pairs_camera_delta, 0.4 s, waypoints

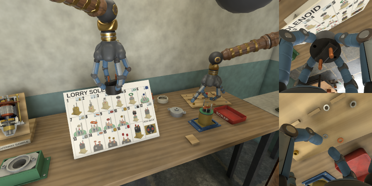R 481 38 1111, 2 90 43, 43 38 -82, 25, tips 0 -22 163, 146 0 158, 0 22 163, -147 0 157. L -115 -42 692, 2 90 43, 84 -25 49, 65, tips 0 41 178, 42 0 178, 0 -43 178, -43 0 179. Base. Camera 569, -3 -90 -43

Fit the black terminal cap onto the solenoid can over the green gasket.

R: grip=-1 thumb thumb_x=+0 thumb_y=+0 thumb_z=+0 index index_x=+0 index_y=+0 index_z=+0 middle middle_x=+0 middle_y=+0 middle_z=+0 ring ring_x=-1 ring_y=+0 ring_z=+0 | L: position x=+145 y=+6 z=+29 rotation rx=+0.5 ry=+6.9 rz=+2.7 grip=-15 thumb thumb_x=+0 thumb_y=-16 thumb_z=-6 index index_x=-21 index_y=+0 index_z=-8 middle middle_x=+0 middle_y=+21 middle_z=-9 ring ring_x=+22 ring_y=+1 ring_z=-9 | base forward=+0 left=+0 turn_left=+0.0
